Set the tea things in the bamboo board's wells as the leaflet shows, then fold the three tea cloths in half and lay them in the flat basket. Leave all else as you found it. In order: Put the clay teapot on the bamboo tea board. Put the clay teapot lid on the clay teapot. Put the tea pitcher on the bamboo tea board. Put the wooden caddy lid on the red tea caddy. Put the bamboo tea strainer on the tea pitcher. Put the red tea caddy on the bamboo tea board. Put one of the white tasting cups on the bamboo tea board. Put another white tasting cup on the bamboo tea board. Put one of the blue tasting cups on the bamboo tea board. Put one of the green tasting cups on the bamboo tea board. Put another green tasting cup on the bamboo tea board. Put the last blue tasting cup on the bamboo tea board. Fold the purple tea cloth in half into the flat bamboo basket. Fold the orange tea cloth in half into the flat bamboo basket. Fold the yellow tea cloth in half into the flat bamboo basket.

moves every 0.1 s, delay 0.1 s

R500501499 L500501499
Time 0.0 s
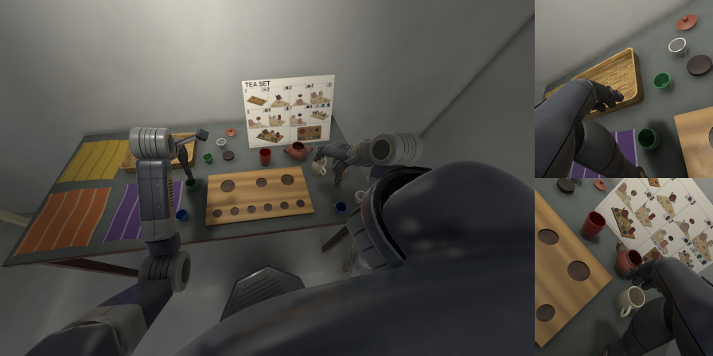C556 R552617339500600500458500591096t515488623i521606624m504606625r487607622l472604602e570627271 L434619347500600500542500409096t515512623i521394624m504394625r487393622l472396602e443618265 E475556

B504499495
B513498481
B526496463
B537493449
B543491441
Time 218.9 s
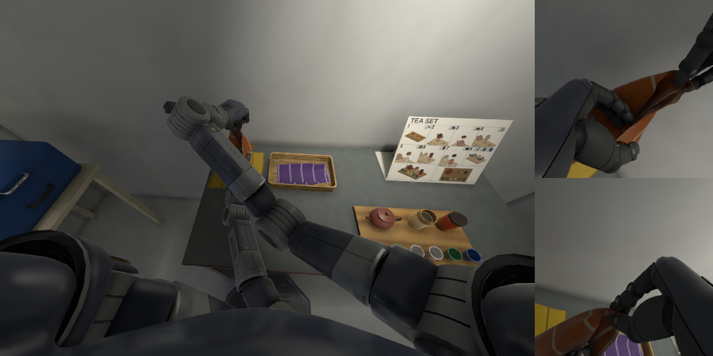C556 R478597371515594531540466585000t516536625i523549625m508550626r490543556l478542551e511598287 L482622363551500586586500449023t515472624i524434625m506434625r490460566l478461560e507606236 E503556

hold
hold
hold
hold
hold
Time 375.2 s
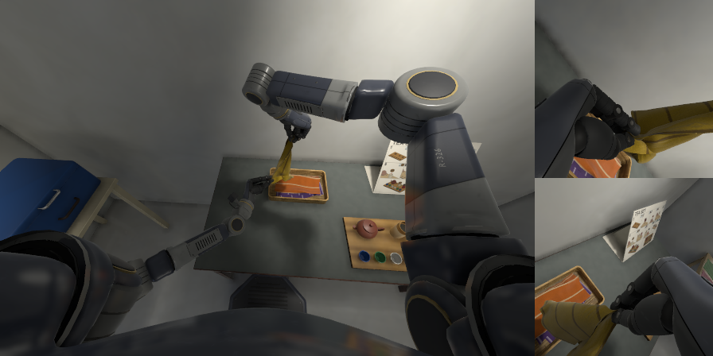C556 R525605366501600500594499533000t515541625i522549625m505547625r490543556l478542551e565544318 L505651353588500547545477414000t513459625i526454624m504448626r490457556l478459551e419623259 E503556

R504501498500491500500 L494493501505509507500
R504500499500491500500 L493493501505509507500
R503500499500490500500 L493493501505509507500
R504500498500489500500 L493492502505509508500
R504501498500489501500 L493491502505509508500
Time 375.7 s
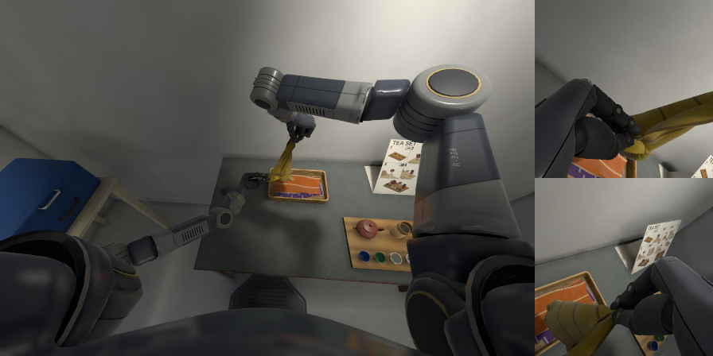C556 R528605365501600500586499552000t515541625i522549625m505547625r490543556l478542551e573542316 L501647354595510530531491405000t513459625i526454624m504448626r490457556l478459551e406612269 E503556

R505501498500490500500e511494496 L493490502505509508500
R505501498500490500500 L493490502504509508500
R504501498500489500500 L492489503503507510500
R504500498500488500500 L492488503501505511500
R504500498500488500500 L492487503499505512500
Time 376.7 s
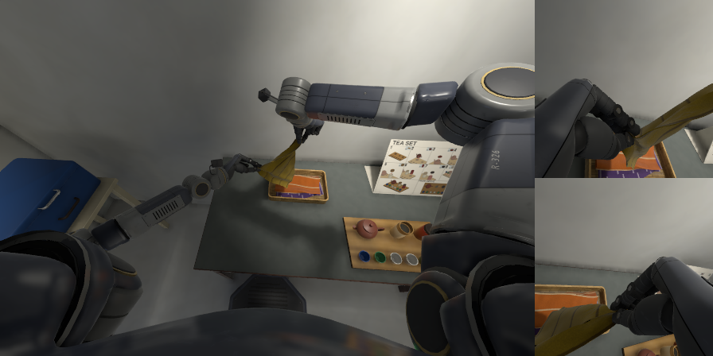C556 R532605364500600500556500583000t514541625i522549625m505548625r490543556l478542551e587539310 L493634358587548508508502400000t513459625i526454624m504448626r490457556l478459551e398605269 E503556

R504502498500488500500 L493486504499504513500
R504502498500488500500 L494486505499504513500
R503501498500488500500 L495486505499505512500
R503501497501488500500 L495486504499505512500
R504501497501489500500 L496486503500504513500
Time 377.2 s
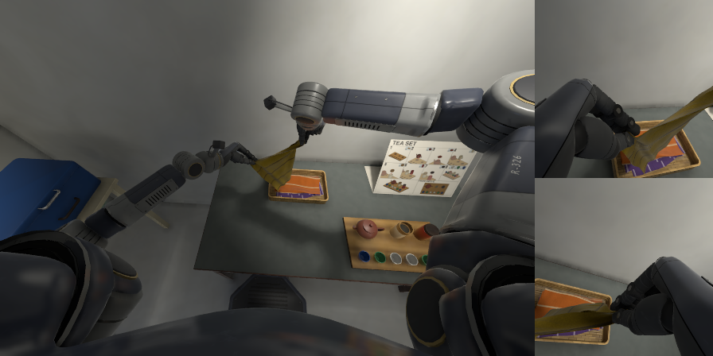C556 R533606364500600500535500593000t514541625i522549625m505548625r490543556l478542551e595540307 L489627360574567500499501400000t513459625i526454624m504448626r490457556l478459551e396598277 E503556

R504501497500490500500i498490496 L497486503501504514500
R504501498500491500500 L497486503502505515500
R504502498500492500500 L497487503503505515500
R504502498500492500500 L498488503502505515500e499472522
R504501498500492500500i497491496 L499488502502505514500e501471522
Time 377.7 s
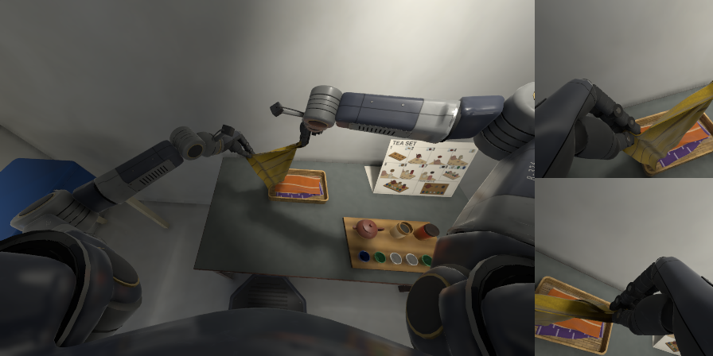C556 R535607363500600500519500598000t514541625i523549625m505548626r490543556l478542551e600541303 L487620362552585496490502401000t513459625i526453625m504448626r490457556l478459551e395584289 E503556

R504501498500492500500 L499489502502504514500
R504501498500492500500 L499490502502504513500
R504501498500493499500 L499490502502504513500
R504502499500493499500 L499491502502504513500
R504502499500493500500 L499492502502504512500
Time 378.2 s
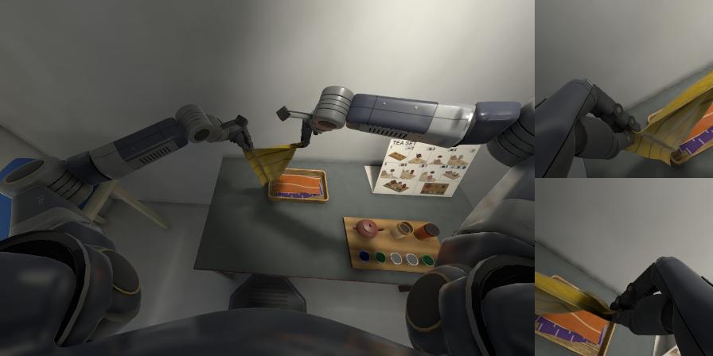C556 R535607363500600501504499600000t514541625i523548625m505548626r490543556l478542551e604542300 L486614364529596497482502402000t513458624i527451625m504448626r490457556l478459551e398571299 E503556

R504501498500494500500e505499495 L499492501502504511500
R504501498500494499500e505497495 L498493501502504511500
R504501498500494499500 L498494501501503510500
R504502499500495499500 L498495501501503510500
R505502499500496499500 L498495501501503509500e507482508
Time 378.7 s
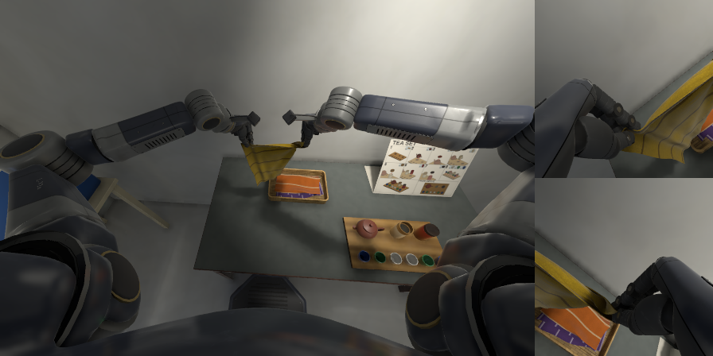C556 R536607362499600501492499600000t514541625i523548625m505548626r490543556l478542551e607542298 L486609365510599499475501403000t514458624i528450626m504449626r490457556l478459551e402562306 E503556

R505502499500496499500 L498496501501502508500
R504501498500496500500 L497496501501502507500
R504501499 L497497500501502505500
hold
R504502499 L496502500
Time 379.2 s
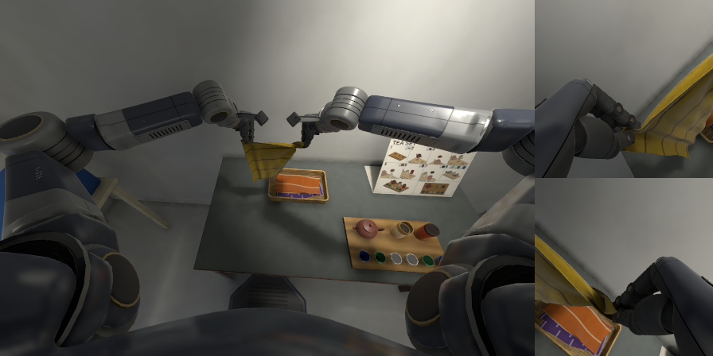C556 R536607362498600501487499599000t514541625i523548625m505548626r490543556l478542551e608543297 L486607365500600500471500404000t514458624i528450626m504449626r490457556l478459551e405557308 E503556

R504502499
hold
hold
hold
hold
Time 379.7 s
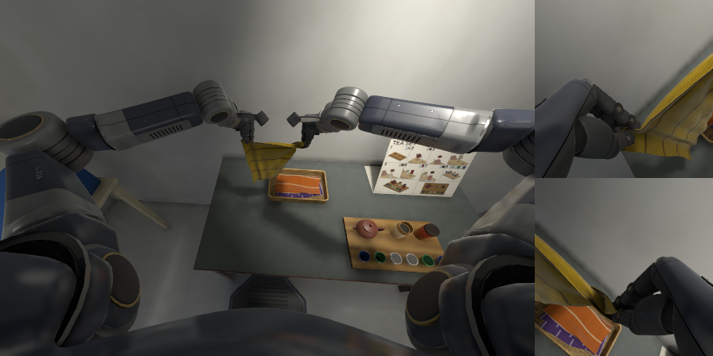C556 R536607362498600501487499599000t514541625i523548625m505548626r490543556l478542551e608543297 L486607366500600500471500404000t514458624i528450626m504449626r490457556l478459551e405557308 E503556

hold
hold
hold
hold
hold
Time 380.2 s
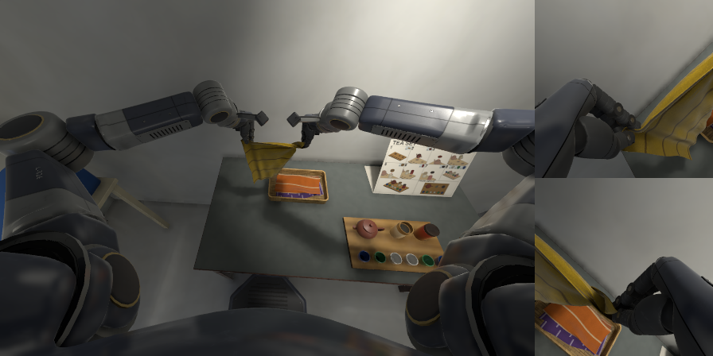C556 R536607362498600501487499599000t514541625i523548625m505548626r490543556l478542551e609543297 L486607366500600500471500404000t514458624i528450626m504449626r490457556l478459551e405557308 E503556

hold
hold
hold
R503504500499501500500
R502506500499501502500
R500509499499502504500
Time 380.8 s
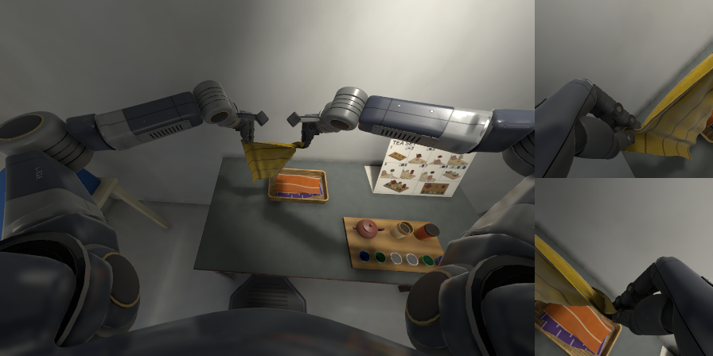C556 R536608362497600500487499599000t514541625i523548625m505548626r490543556l478542551e609544297 L486607366500600500471500404000t514458624i528450626m504449626r490457556l478459551e405557308 E503556

R499512499499503507500
R498515500499503509500
R497516500499503510500e506517496
R496515499499503509500
R496513499499502508500
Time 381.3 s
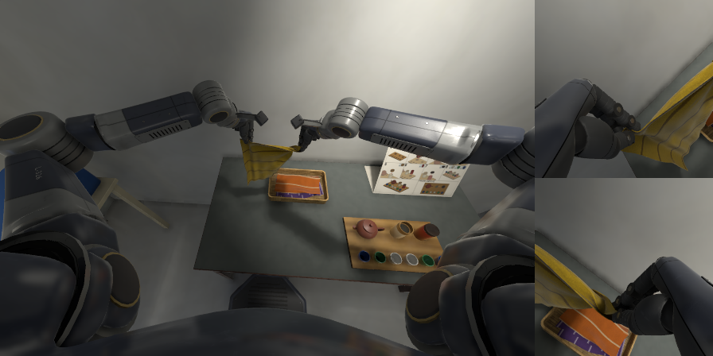C556 R533614362482598499491499600000t514541625i523548625m505548626r490543556l478542551e611552295 L485607366500600500471500404000t514458624i527451625m504449626r490457556l478459551e405557308 E503556

R497510499499502506500
R498507499500502504500t503525490i498492496
R499503499500501502500t503516494i500500499m500496496r500499502l500499501
Rt501499498i501509501m501509499r500496504l500499503
Rt501487499i501518500m501518500r500498508l501497506
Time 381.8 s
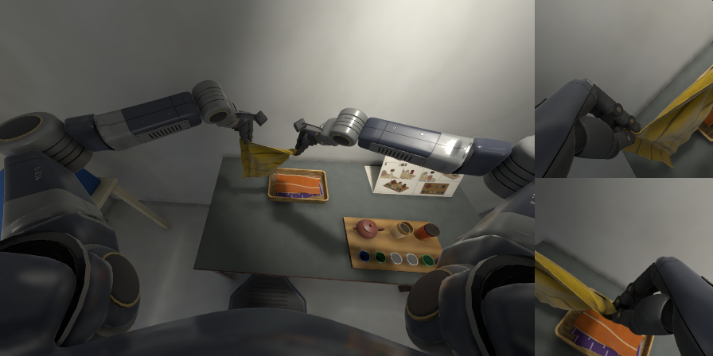C556 R531617362474597499494500600000t514541625i523549625m505549626r490543556l478541551e612556294 L485607366500600500471500404000t514458624i527451625m504449626r490457556l478459551e405557308 E503556

R500501499t500483500i500516499m501518500r500499507l501498507
Rt499483500i500513499m501513500r500500505
Rt500493500i500505500m500504499
Rt500499500i500501500r500500501
Ri500499500m500499500r500500501
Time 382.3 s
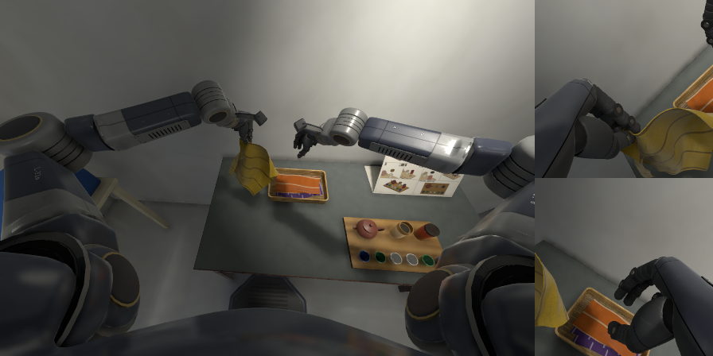C556 R532617363474597499494500600029t515525624i524569625m506569625r490540565l479539559e612556294 L485607366500600500471500404000t514458624i527452625m504449626r490457556l478459551e405557308 E503556

Ri500499500
hold
hold
hold
R501502498500501502500
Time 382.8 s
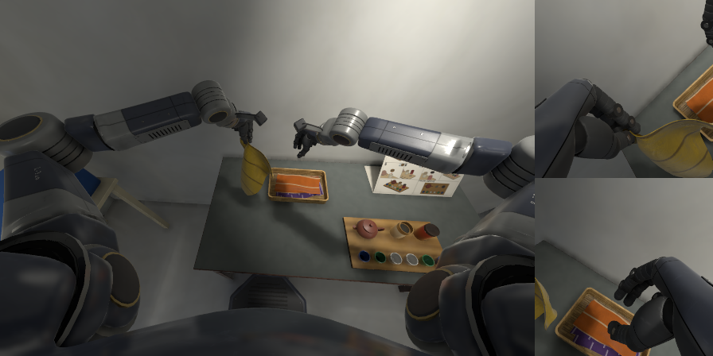C556 R532617363474597499494500600027t515526624i524568625m506568625r490540566l479539559e612556294 L485607366500600500471500404000t514458624i527452625m504449626r490457556l478459551e405557308 E503556

R503504497500501504500
R506507496501502506500
R508510495501504509500
R510513494500505511500
R511514494500505513500e513521477
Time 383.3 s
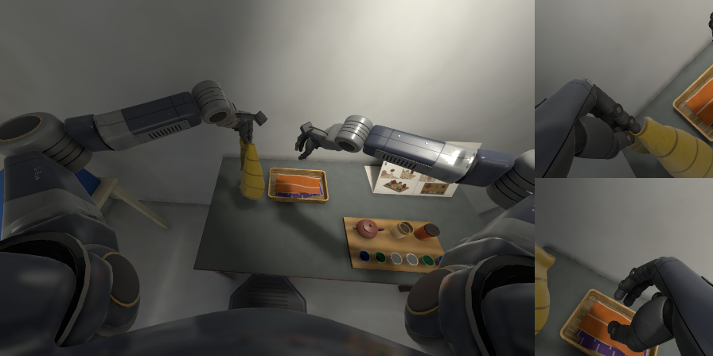C556 R534620361463593501499499600027t515526624i524568625m506568625r490540566l479539559e617564287 L485607366500600500471500404000t514458624i527452625m504449626r490457556l478459551e405557308 E503556

R512514494501506513500e512522475
R512515493501506513500
R511515493501506513500
R511515493501506513500
R510516493501505513500
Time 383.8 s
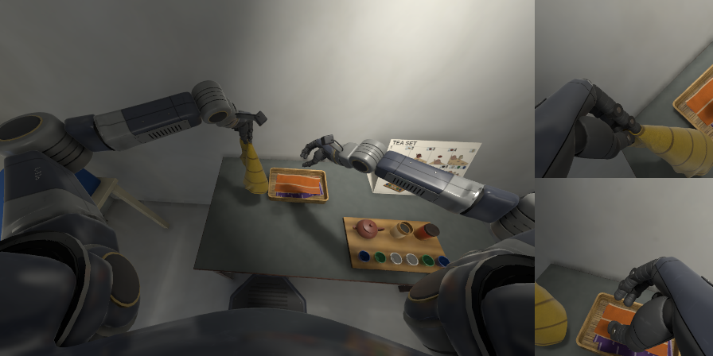C556 R539628359442581507510499599027t515526624i524568625m506568625r490540566l479539559e622578272 L485607366500600500471500404000t514458624i527452625m504449626r490457556l478459551e405557308 E503556

R507517493502505513500
R504518492502506513500
R501520491503506513500
R497521490504506513500
R494522490504506513500
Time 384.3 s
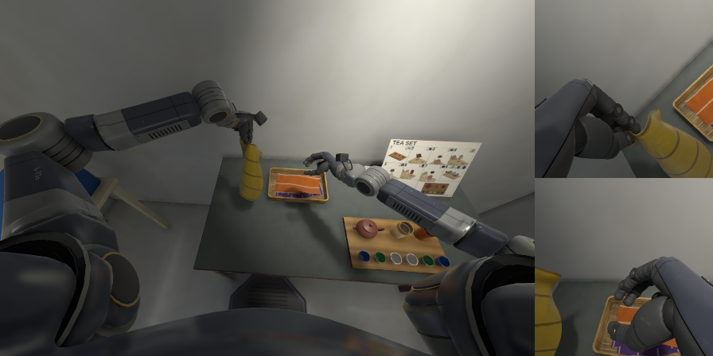C556 R541637355425564517521498598027t515526624i524568625m506568625r490540566l479539559e620593258 L485607366500600500471500404000t514458624i527452625m504449626r490457556l478459551e405557308 E503556

R494522490504506512500
R494522490504505512500
R493523490504505513500
R493523490504506513500
R493522490504506512500
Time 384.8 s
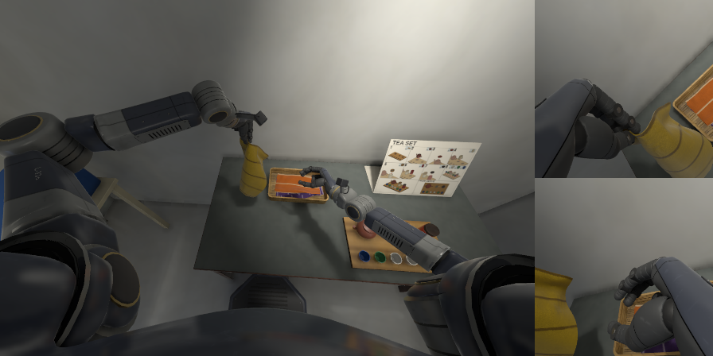C556 R537648351414542530532497595027t515526624i524568625m506568625r490540566l479539559e614604250 L485607366500600500471500404000t514458624i527452625m504449626r490457556l478459551e405557308 E503556

R493522490504506512500
R493523490504506512500
R493522490504506512500
R493519491504505511500
R494516492503504509500
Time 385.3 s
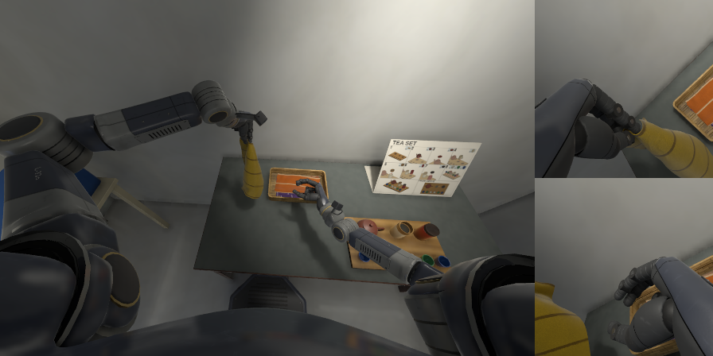C556 R534659346411519542543499590027t515526624i524568625m506568625r490540566l479539559e605613248 L485607366500600500471500404000t514458624i527452625m504449626r490457556l478459551e405557308 E503556

R496512494502503506500
R498508496501502504500
R499504498
hold
hold
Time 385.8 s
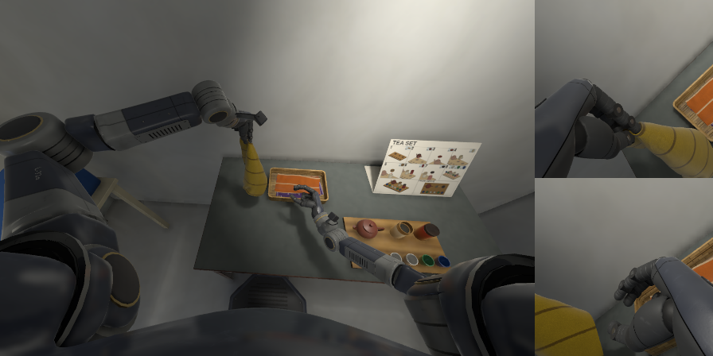C556 R532663345412510546546500589027t515526624i524568625m506568625r490540566l479539559e602615249 L485607366500600500471500404000t514458624i527452625m504449626r490457556l478459551e405557308 E503556

hold
hold
hold
hold
hold
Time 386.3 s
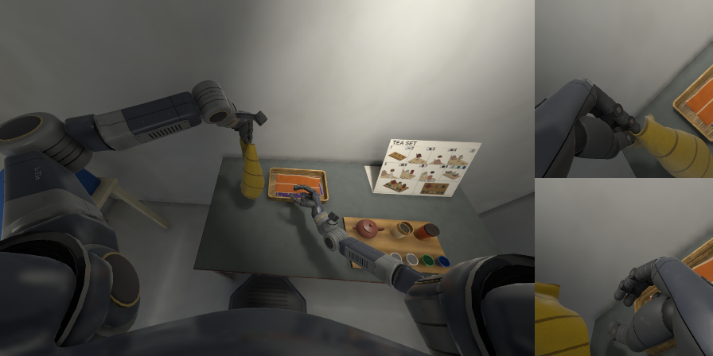C556 R532663345412511546546500589027t515526624i524568625m506568625r490540566l479539559e602615249 L485607366500600500471500404000t514458624i527452625m504449626r490457556l478459551e405557308 E503556

hold
hold
hold
hold
hold
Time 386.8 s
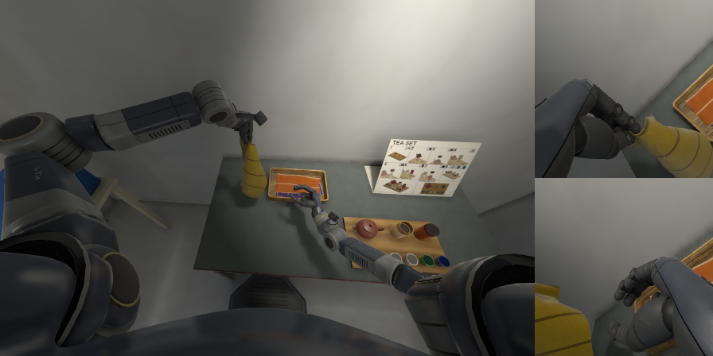C556 R532663345412511546546500589027t515526624i524568625m506568625r490540566l479539559e602615249 L485607366500600500471500404000t514458624i527452625m504449626r490457556l478459551e405557308 E503556

hold
hold
hold
hold
hold
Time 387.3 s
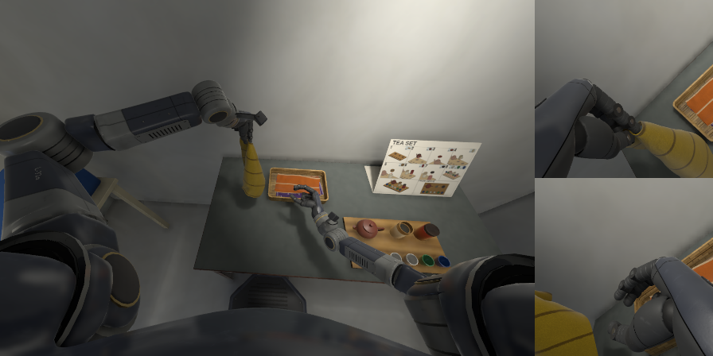C556 R532663345412511546546500589027t515526624i524568625m506568625r490540566l479539559e602615249 L485607366500600500471500404000t514458624i527452625m504449626r490457556l478459551e405557308 E503556

hold
hold
hold
hold
hold
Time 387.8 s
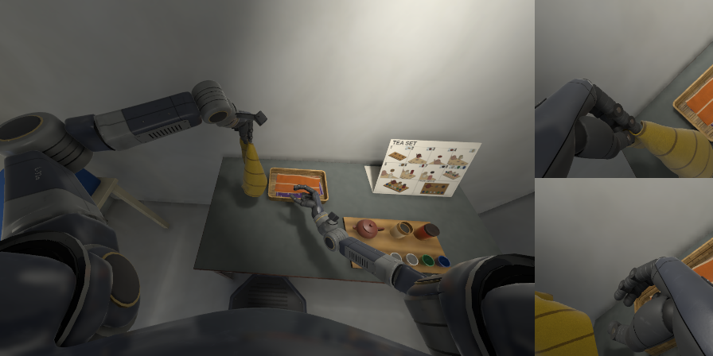C556 R532663345412511546546500589027t515526624i524568625m506568625r490540566l479539559e602615249 L485607366500600500471500404000t514458624i527452625m504449626r490457556l478459551e405557308 E503556

hold
hold
hold
hold
hold
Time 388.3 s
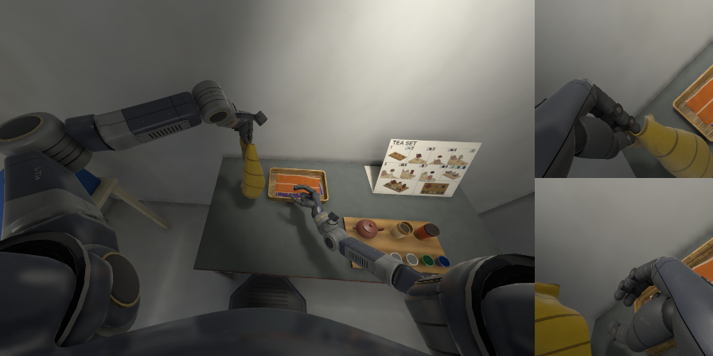C556 R532663345412511546546500589027t515526624i524568625m506568625r490540566l479539559e602615249 L485607366500600500471500404000t514458624i527452625m504449626r490457556l478459551e405557308 E503556

hold
hold
hold
hold
hold
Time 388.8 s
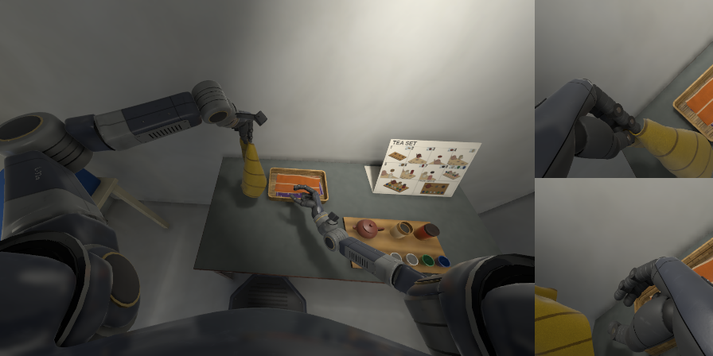C556 R532663345412511546546500589027t515526624i524568625m506568625r490540566l479539559e602615249 L485607366500600500471500404000t514458624i527452625m504449626r490457556l478459551e405557308 E503556

hold
hold
hold
hold
hold
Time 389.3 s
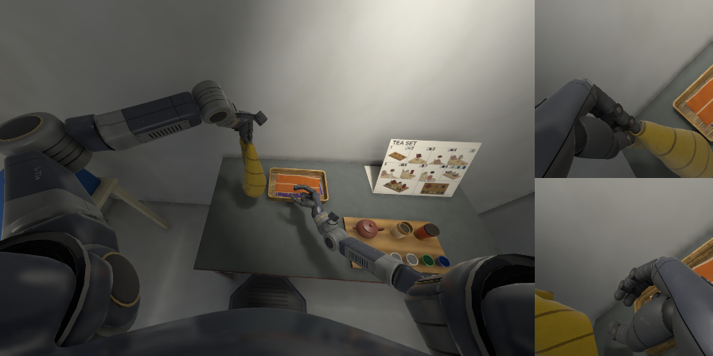C556 R532663345412511546546500589027t515526624i524568625m506568625r490540566l479539559e602615249 L485607366500600500471500404000t514458624i527452625m504449626r490457556l478459551e405557308 E503556

hold
hold
hold
hold
hold
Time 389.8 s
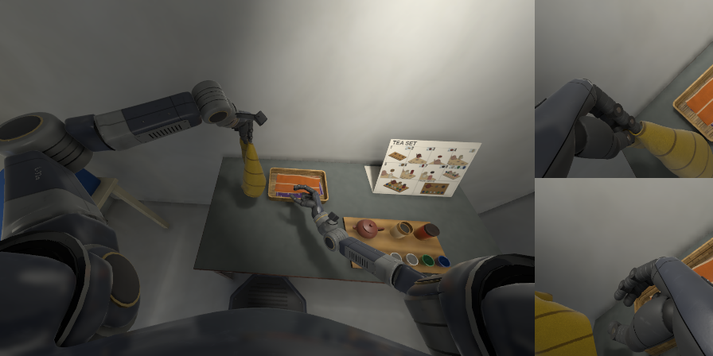C556 R532663345412511546546500589027t515526624i524568625m506568625r490540566l479539559e602615249 L485607366500600500471500404000t514458624i527452625m504449626r490457556l478459551e405557308 E503556

hold
hold
hold
hold
hold
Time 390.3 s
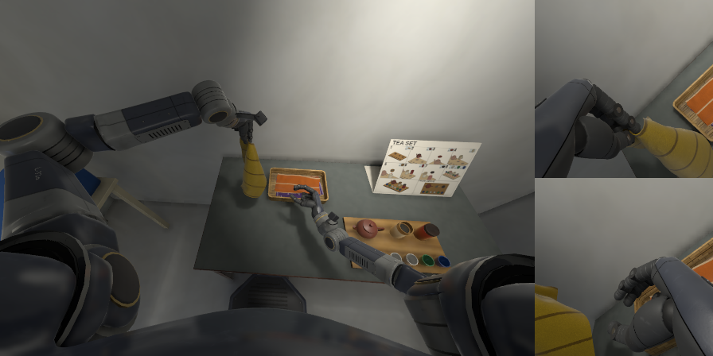C556 R532663345412511546546500589027t515526624i524568625m506568625r490540566l479539559e602615249 L485607366500600500471500404000t514458624i527452625m504449626r490457556l478459551e405557308 E503556

hold
hold
hold
hold
hold
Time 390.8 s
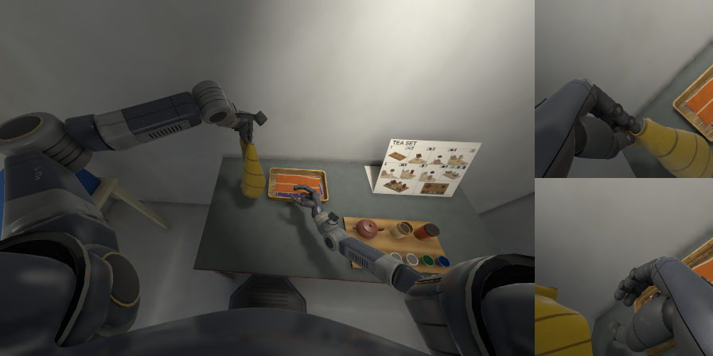C556 R532663345412511546546500589027t515526624i524568625m506568625r490540566l479539559e602615249 L485607366500600500471500404000t514458624i527452625m504449626r490457556l478459551e405557308 E503556

hold
hold
hold
hold
hold
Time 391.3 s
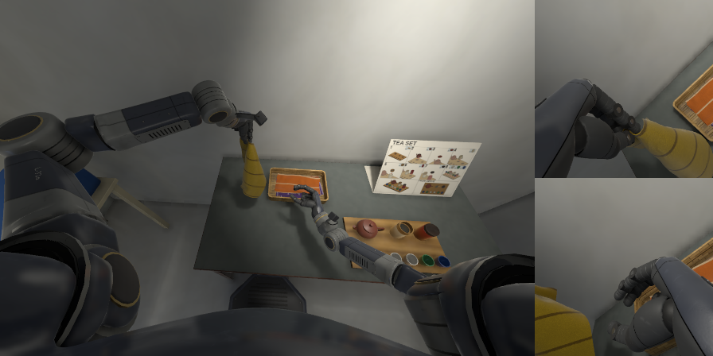C556 R532663345412511546546500589027t515526624i524568625m506568625r490540566l479539559e602615249 L485607366500600500471500404000t514458624i527452625m504449626r490457556l478459551e405557308 E503556

hold
hold
hold
hold
hold
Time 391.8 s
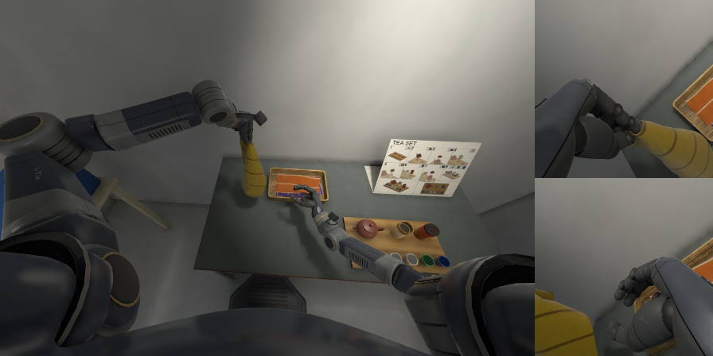C556 R532663345412511546546500589027t515526624i524568625m506568625r490540566l479539559e602615249 L485607366500600500471500404000t514458624i527452625m504449626r490457556l478459551e405557308 E503556

hold
hold
hold
R501497498501499501500 L500500499500502500500
R503494498501498501500 L501500498500504500500
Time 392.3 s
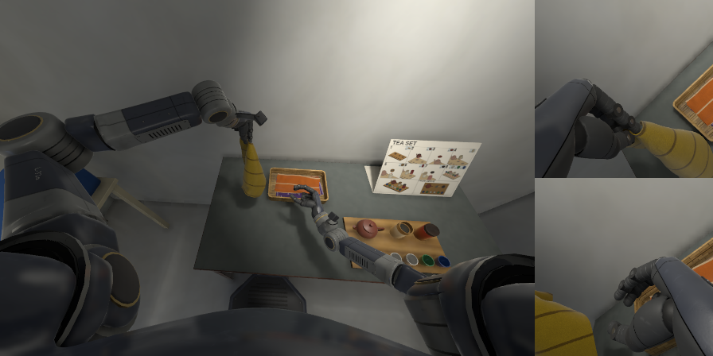C556 R532662345412510546546500589027t515526624i524568625m506568625r490540566l479539559e603615249 L485607366500600500470500405000t514458624i527452625m504449626r490457556l478459551e405557308 E503556

R504493497501498502500 L501500498500507500500
R504493497501498502500 L502501498500510500500
R504492497501498502500 L503501498500512500500
R504492497501498502500 L503500498501514500500
R504492497501498502500 L503500498501516500500
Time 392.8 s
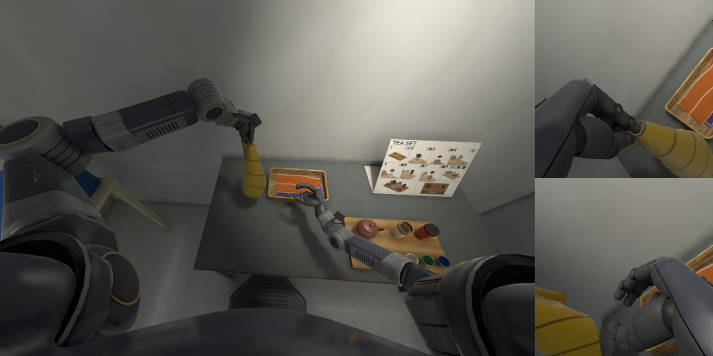C556 R535658344410506543543500590027t515526624i524568625m506568625r490540566l479539559e607612250 L486607366500600500452500412000t514458624i527452625m504449626r490457556l478459551e403559307 E503556

R504492497501498502500 L503501498500516500500e498503498
R504493498501498502500 L503500498500516500500
R504493498501498502500 L503500498500516500500
R504493497501498502500 L503501497500515500500
R504492497501498502500 L503501497500515500500
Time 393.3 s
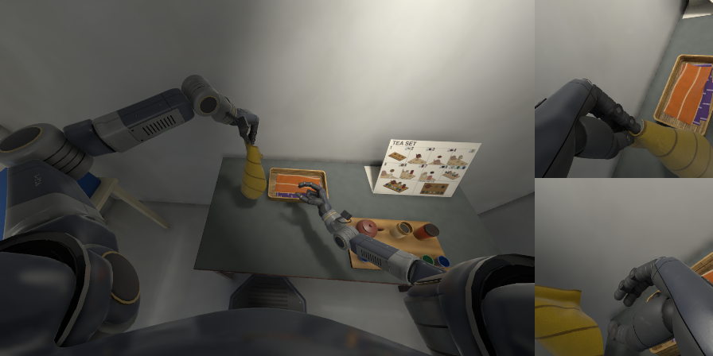C556 R537654343408502539539500592027t515526624i524568625m506568625r490540566l479539559e610608251 L488608365500600500428500430000t513457624i526452625m504448626r490457556l478459551e403562306 E503556

R504493497501498502500 L503500498500516500500
R503494497501498501500 L503500498500516500500e504504503
R502496498 L503501498500516500500
L503500498500516500500
L504500497500516500500
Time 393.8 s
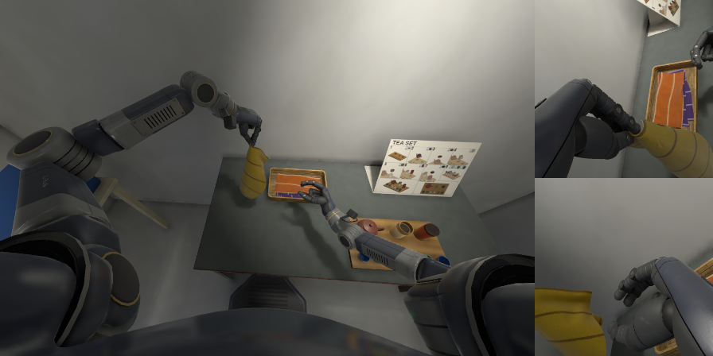C556 R538650342407500537537500593027t515526624i524568625m506568625r490540566l479539559e612606252 L490607365500600500411500455000t513457624i526452625m504448626r490457556l478459551e405565308 E503556

L503501497500515500500
L503501498500515500500
L503501498500516500500e509502506
L503500498500516500500
L503500498500516500500
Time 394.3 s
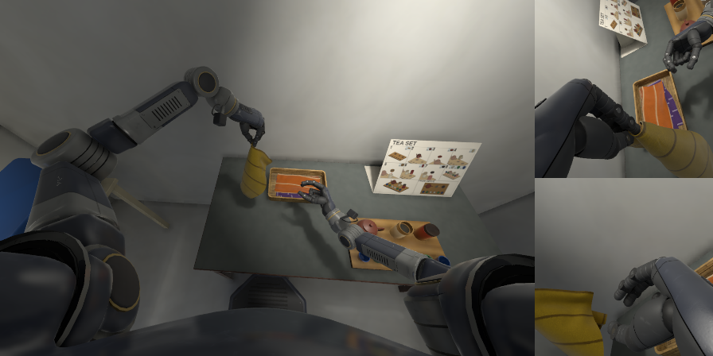C556 R538650342407500537537500593027t515526624i524568625m506568625r490540566l479539559e612606252 L492607364500600500401500483000t513457624i526453625m504448626r490457556l478459551e410567311 E503556

L503500498500515500500
L503500498500515500500
L503501498500516500500
L503501498500516500500
L504500498500516500500e513495507
